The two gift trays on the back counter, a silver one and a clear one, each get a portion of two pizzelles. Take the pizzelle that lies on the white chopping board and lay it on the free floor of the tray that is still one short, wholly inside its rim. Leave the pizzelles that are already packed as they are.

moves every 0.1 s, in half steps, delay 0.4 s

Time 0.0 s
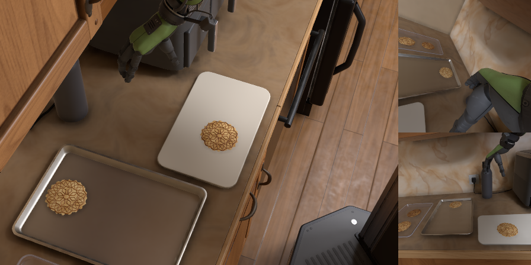C554 R482753473500600500409500459096t515488623i521606624m504606625r487607622e550651503

hold
Rm500498500
Ri498500500m500481499r500489501
Ri496500500m500456485r500458494
Ri495500500m502445462r502437467
Rm502459456r503450448
Ri498500500m502483469r502478458
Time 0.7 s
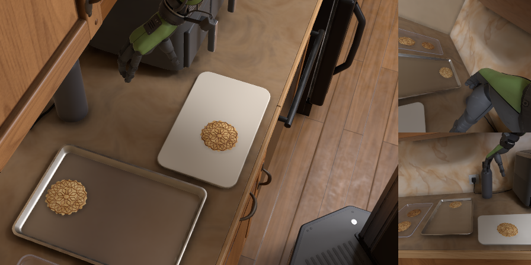C554 R482753473500600500409500459096t515488623i521606624m504605625r487606622e550651503

Rr501496479
Rm500499494r500499493
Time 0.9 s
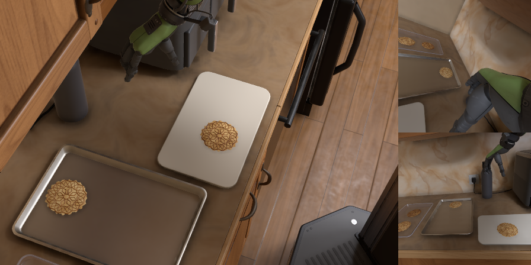C554 R482753473500600500409500459086t515488623i518605624m504572617r487577620e550651503

Rm500500496r500500495
R511498510496502500500
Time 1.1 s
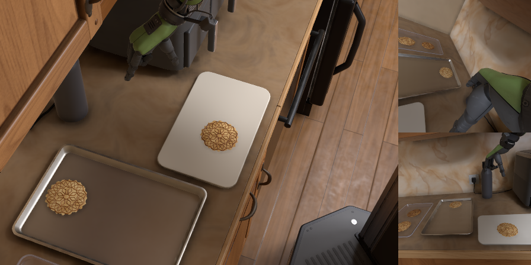C554 R482753473500600500409500459072t515488623i516604624m506545585r490540581e550651503

R527498527488506501500r500501498
R547498541479510503500
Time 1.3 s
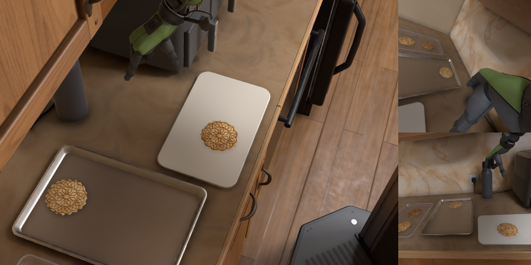C554 R482753473500600500409500459072t515488623i516605624m506544578r490540571e550651503

R561500544469512504500
R566506538465512507500
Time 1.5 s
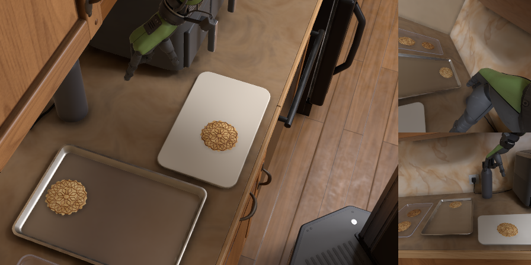C554 R483753474500600499409500459072t515488623i515605624m506544575r490540567e550651504

R562514524464512509500
R553520511465514507500
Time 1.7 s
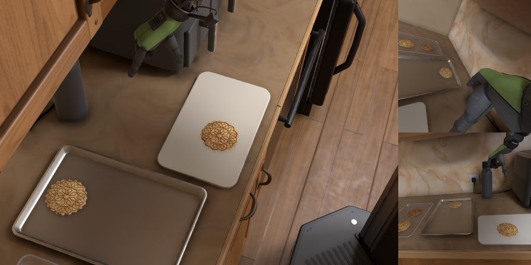C554 R486753476499600494408497461072t515488623i515606624m506544575r490540566e552652508

R543526504465516507500
R540532500467518508500
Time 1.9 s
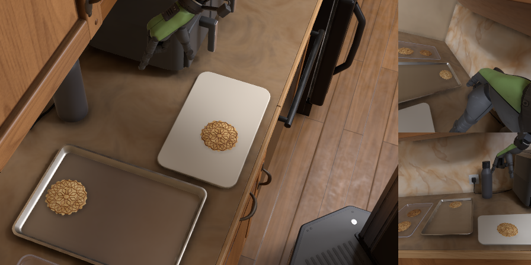C554 R494753481496598479406489468072t515488623i515606624m506544575r490540566e562659529

R537538498469520509500
R534546495470522507500
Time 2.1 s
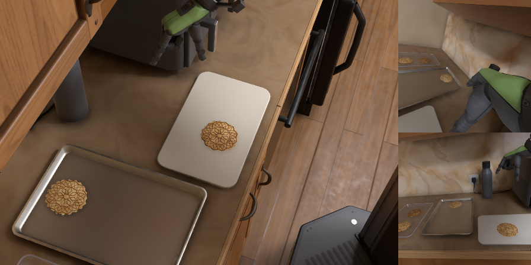C554 R499755483492595469405483473072t515488623i515606624m506544575r490540566e566664536

R532554489472526506500
R536566482477530502500
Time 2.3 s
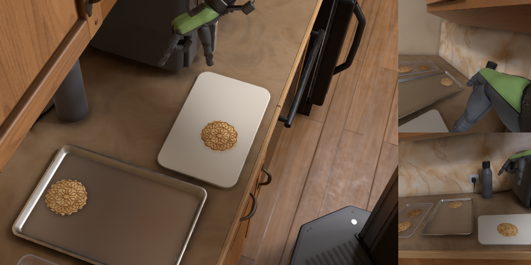C554 R503757482487590458404478481072t515488623i515606624m506544575r490540566e575675546

R541578476481532497500
R551584479492532489500
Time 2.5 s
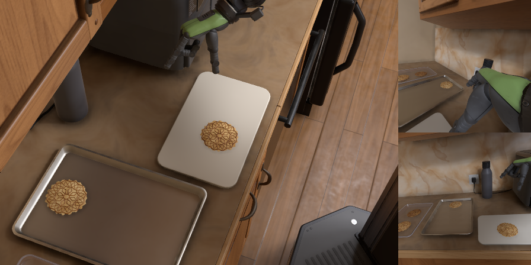C554 R507763482480583448404473494072t515488623i515606624m506544575r490540566e588698553

R560586483500530482500
R561582490504528478500
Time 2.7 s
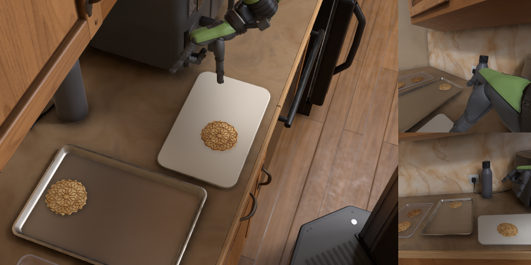C554 R509767480474579444404471503072t515488623i515606624m506544575r490540566e593707554

R555576494504528475500
R541564494504528475500
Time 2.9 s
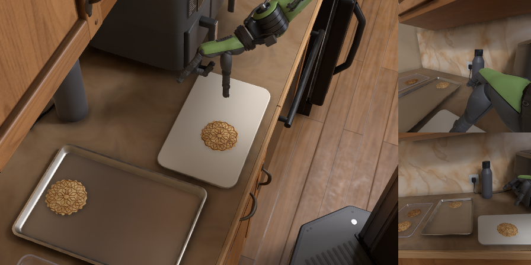C554 R515778477469576444405475519072t515488623i515606624m506544575r490540566e608731547

R526554493502524479500
R513540493501518485500
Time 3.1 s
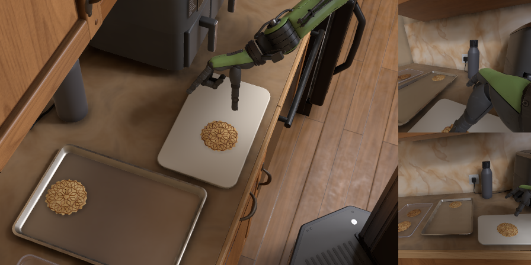C554 R520785476469579447406480526072t515488623i515606624m506544575r490540566e612736544

R505528494499512488500
R503516495501508494500
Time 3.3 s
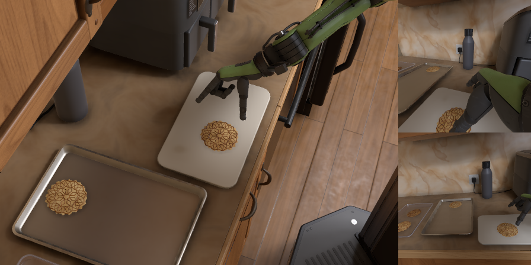C554 R525793476471582451407489536072t515488623i515606624m506544575r490540566e619744538

hold
hold
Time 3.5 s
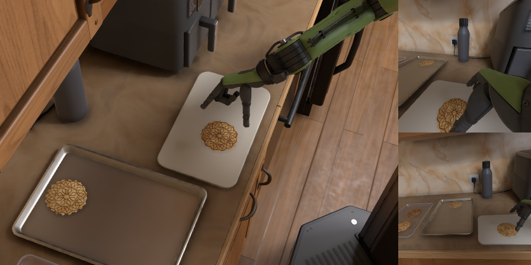C554 R527798475473584454410495544072t515488623i515606624m506544575r490540566e622750532

R499502497500500500500
R493516487498500499500
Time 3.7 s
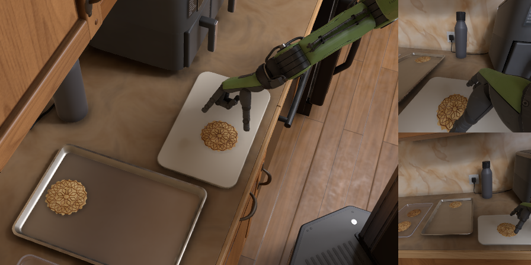C554 R528800475474585454412498547072t515488623i515606624m506544575r490540566e623753528

R486528475
R484532474498498499500
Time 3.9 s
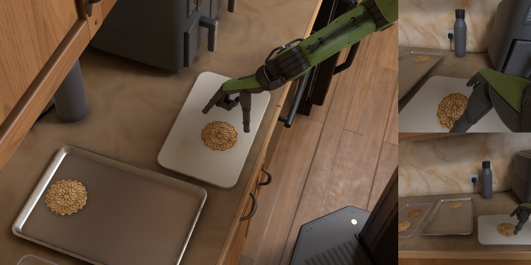C554 R528801475475586455412499548072t515488623i515606624m506544575r490540566e623754527

R487530480
R494524490500498500500
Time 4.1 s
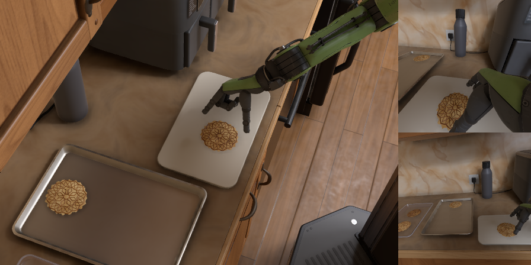C554 R527801474475586455412499548072t515488623i515606624m506544575r490540566e623754527

R499516497500498500500
R502508501
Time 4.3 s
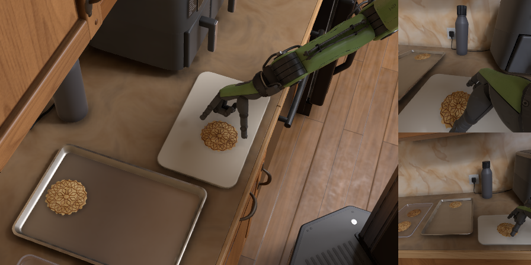C554 R526805471475585454412500547072t515488623i515606624m506544575r490540566e623757522

hold
R500500500
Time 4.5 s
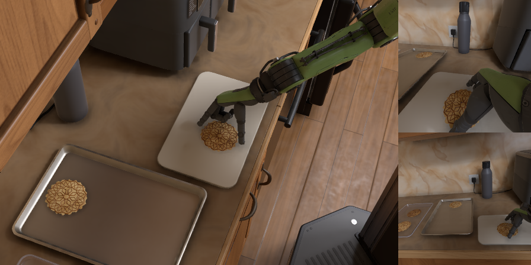C554 R525808469476585454412500547072t515488623i515606624m506544575r490540566e623760518

hold
Rt500504501i500496501
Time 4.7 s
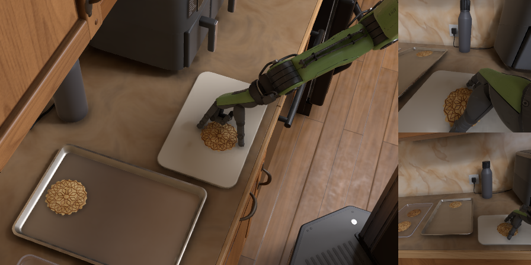C554 R525809469476585453411500546072t515488623i515606624m506544575r490540566e623760517

Rt500512501i500489501
Ri500489501
Rt499514501i499486501
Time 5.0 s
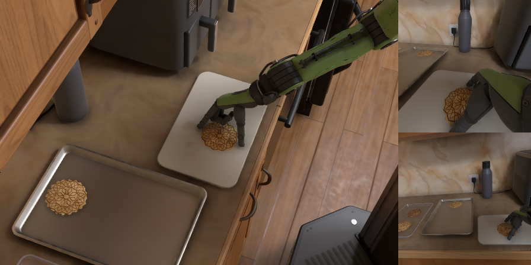C554 R525810469476585453411500546072t515488623i515606624m506544575r490540566e623760517

Rt499503501i499496501m500500499
Rt499510501i500488501m500500498r500500498
Rt499511501i500487501m500500497r500500497
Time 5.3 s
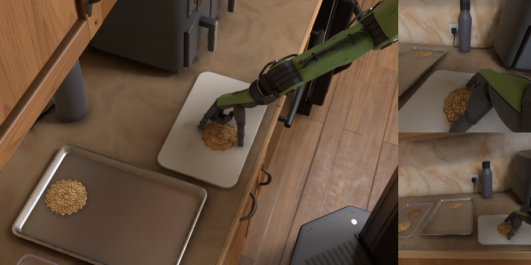C554 R525809469476585453411500546066t516491624i516601625m506544575r490540566e623760517

Rt499513500i500487500m500500497r500500497
Ri500489500m500500497r500500497
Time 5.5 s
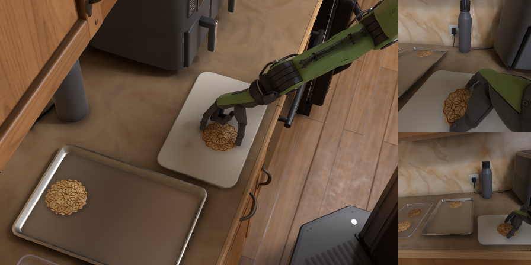C554 R525809469476585453411500546058t516497624i516596625m506544575r490540566e623760517

Rm500500497r500500497
Rm500500497r500500497
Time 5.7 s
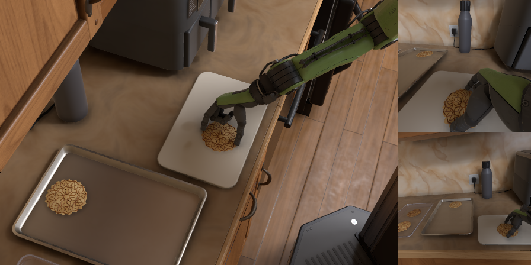C554 R525809469476585453411500546055t516499625i515593625m506544574r490540566e623760517

Rt499511501m500500497r500500497
hold
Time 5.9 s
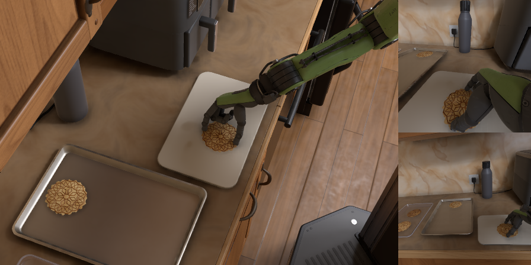C554 R525809469476585453411500546051t517501625i516590625m506544571r490540563e623760517

Rm500500497r500501497
hold
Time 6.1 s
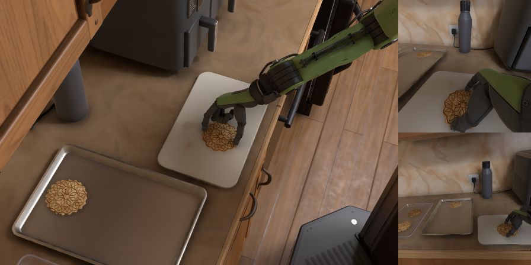C554 R525809469476585453411500546051t517501625i516590625m506544569r490540561e623760517

R500502500m500500497
R500500500r500501499
R500494500m500501498
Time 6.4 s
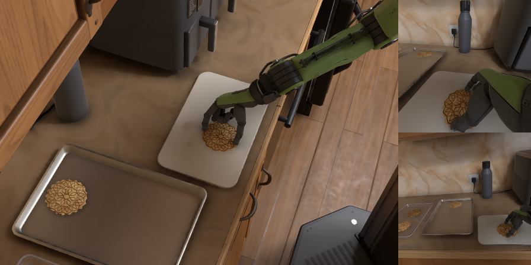C554 R525809469476585453411500546051t517501625i516590625m506544567r490540559e623760517

R500488500500502500500
R500482500
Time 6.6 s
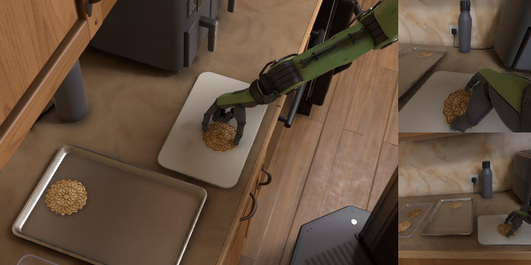C554 R525809469476585453411500546051t517502625i516590625m506544565r490541557e623760517

R500476500500502500500
R502476501
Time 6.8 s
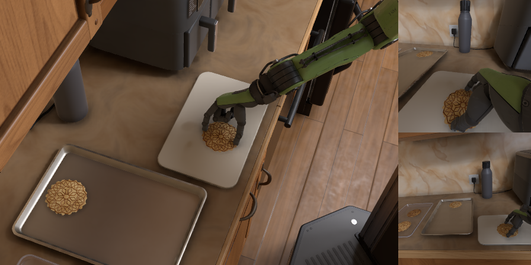C554 R525809469476585453411500546051t516502625i515590625m506544564r490542557e623760517

R500478500500502500500
R500486500
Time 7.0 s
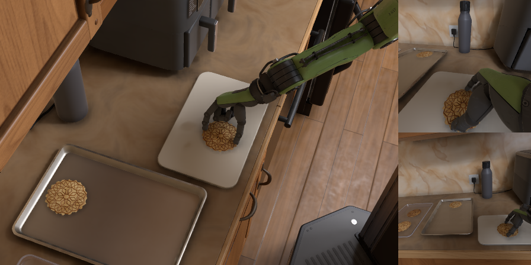C554 R525808469476585454411500547051t516502625i515590625m506545563r490542556e623760517

hold
hold
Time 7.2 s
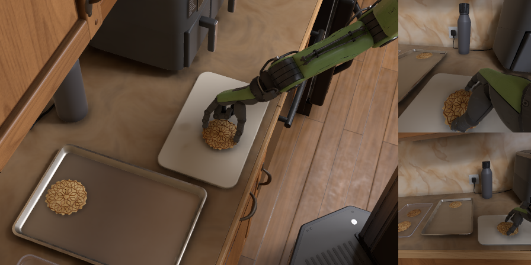C554 R525805470475585454412500547051t516502625i515590625m506545563r490542556e622760518

hold
R487490480502498501500
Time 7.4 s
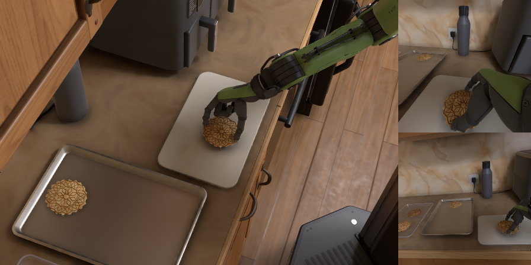C554 R525803470475585454412500548051t516502625i515590625m506545563r490542556e622759519

R471482459502496501500
R454478435501494503500
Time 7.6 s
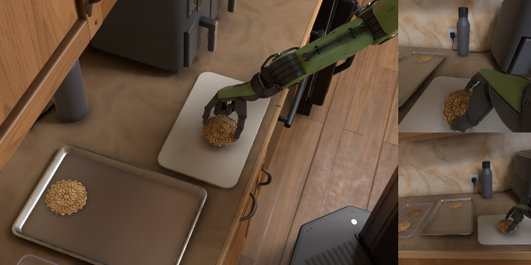C554 R525802470475585454412500548051t516502625i515590625m506545563r490542556e622759520

R445480423499492502500
R441484417498492499500
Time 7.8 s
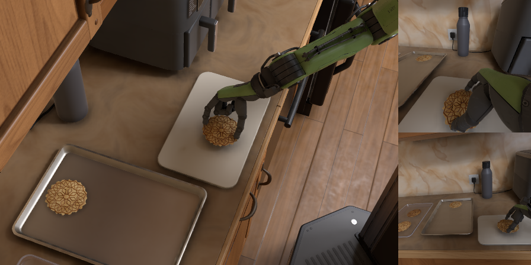C554 R524802469475585454412500548051t515502625i515590625m506545563r490542556e622759520

R441488417498492499500
R440492419498490499500
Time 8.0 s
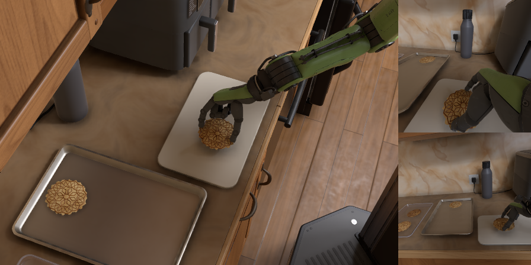C554 R521800464475585454412499547051t515502625i515590625m506545563r490542556e620761515

R440494419497488501500
R439498416497488501500
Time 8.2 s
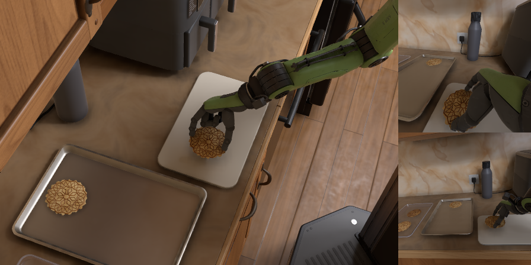C554 R515798455476585453410498544051t515502625i515590625m506545563r490542556e615765506

R439500416498488499500
R439504416500488500500
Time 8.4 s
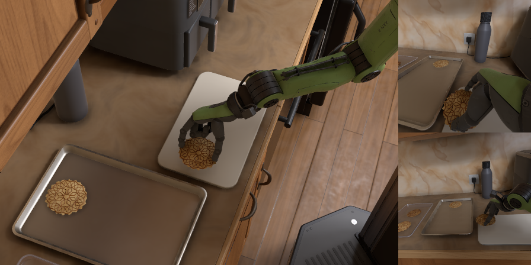C554 R508797446478585452409499541051t515502625i515590625m506545563r490542556e609767495

R440506419500488500500
R444512420500488500500
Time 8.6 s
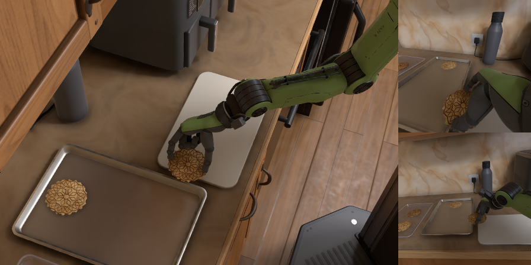C554 R502796438480585451407499537051t515502625i515590625m506545563r490542556e603767486

R445518426500488500500
R454526439500490500500
